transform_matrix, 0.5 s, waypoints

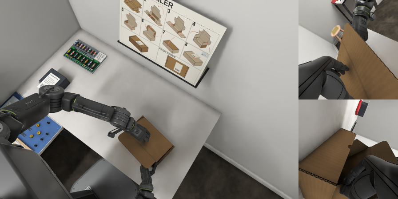R 390 -124 96, 93 0 -36, 4 99 11, 0, tips 13 28 104, 17 37 104, 3 39 104, -10 40 103, -23 41 91. L 413 19 166, 9 20 -98, -19 97 18, 78, tips 13 6 105, 18 -84 106, 3 -85 105, -11 -85 102, -24 -84 88. Base. Camera 321 -158 1112, 26 26 -93, 72 -70 0
right matrix: -0.356 0.040 0.933 0.390 0.116 0.993 0.001 -0.124 -0.927 0.109 -0.359 0.096; gripper: 0.000; thumb: 0.013 0.028 0.104; index: 0.017 0.037 0.104; middle: 0.003 0.039 0.104; ring: -0.010 0.040 0.103; little: -0.023 0.041 0.091
left matrix: -0.978 -0.185 0.092 0.413 -0.165 0.966 0.197 0.019 -0.125 0.178 -0.976 0.166; gripper: 0.078; thumb: 0.013 0.006 0.105; index: 0.018 -0.084 0.106; middle: 0.003 -0.085 0.105; ring: -0.011 -0.085 0.102; little: -0.024 -0.084 0.088
base: 0.000 0.000 0.000

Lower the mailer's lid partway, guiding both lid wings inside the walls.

right matrix: -0.357 0.041 0.933 0.390 0.118 0.993 0.002 -0.124 -0.926 0.111 -0.360 0.096; thumb: 0.013 0.027 0.104; index: 0.017 0.038 0.104; middle: 0.003 0.040 0.104; ring: -0.011 0.042 0.103; little: -0.023 0.043 0.091
left matrix: -0.979 -0.186 0.088 0.409 -0.166 0.967 0.192 0.018 -0.121 0.173 -0.977 0.160; index: 0.018 -0.085 0.105; little: -0.024 -0.084 0.087
